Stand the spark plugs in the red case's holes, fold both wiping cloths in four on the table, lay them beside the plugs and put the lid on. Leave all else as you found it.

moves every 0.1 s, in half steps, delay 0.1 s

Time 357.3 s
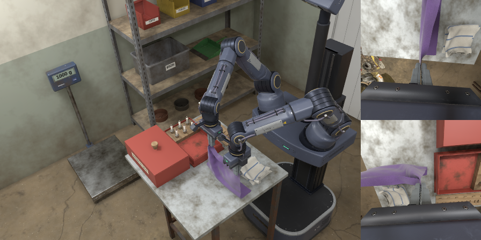C541 R508790530500600501442499582002e541701594 L531789485500600500582500558002e605706492

R458556468 L460556469
R461552472 L461552470
R477532483 L475534482
R494510494
hold
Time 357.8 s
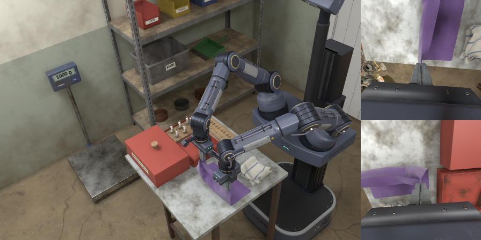C541 R497803523500600501442499582002e534712585 L520803478501600500582499558002e594718489

hold
hold
hold
R500500500 L500498500
hold
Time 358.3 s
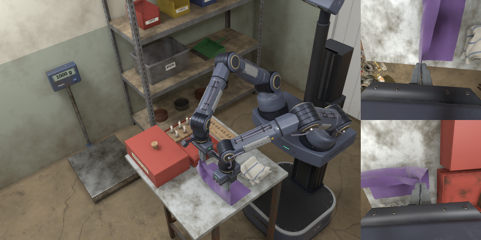C541 R497803523500600501442499582002e534712585 L521803478500600500582500558002e594718489

hold
hold
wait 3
R521508516500496500500 L532510521500496500500
R541520529500494500500 L561522539500494500500
R552530535498492499500 L573528546500494500500
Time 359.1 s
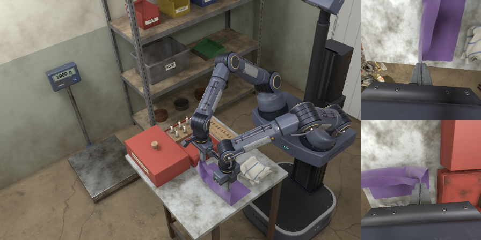C541 R498804523500600501442499581002e534711585 L522804479500600500581500559002e595717489

R547538532500492500500e499492518 L569536541500494500500
R538548527500494500500 L558548536500494500500
R530556521500496500500 L547556530500494500500
R526562519500496500500 L539562525
R524558515500496500500 L533558522500496500500
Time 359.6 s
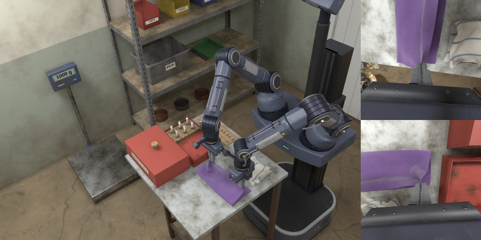C541 R509815531500600500437500578002e534709588 L539815489500600500578500563002e602710490

R515536510 L522536514
L510514507
hold
hold
hold
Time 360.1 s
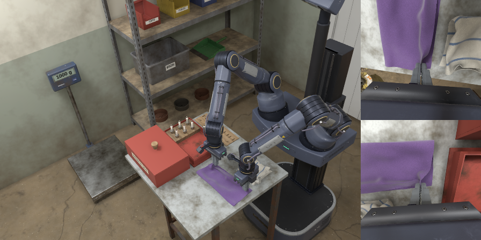C541 R512823533500600500436500577002e533711586 L543823492500600500577500564002e601711490

R502498501500500500534 L502498501500500500533
hold
hold
hold
hold
hold
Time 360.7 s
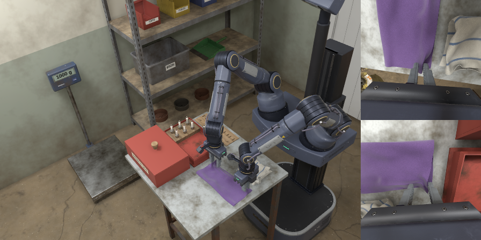C541 R512823533500600500436500577036e533711586 L543823492500600500577500564026e601711490

hold
hold
R498494499 L502492501
R487472495498500499500 L501456498
R471452491495500497500 L502420492500502500500
